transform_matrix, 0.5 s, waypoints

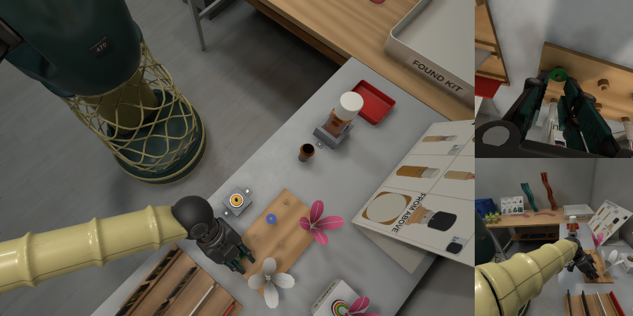R 848 -151 48, 53 0 -85, 1 100 1, 24. Camera 860 -122 784, -26 22 -94, 74 67 -5
matrix: -0.849 0.013 0.528 0.848 0.015 1.000 0.000 -0.151 -0.528 0.008 -0.849 0.048; gripper: 0.024

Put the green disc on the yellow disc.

matrix: -0.849 0.013 0.528 0.837 0.015 1.000 0.000 -0.139 -0.528 0.008 -0.849 0.069; gripper: 0.020
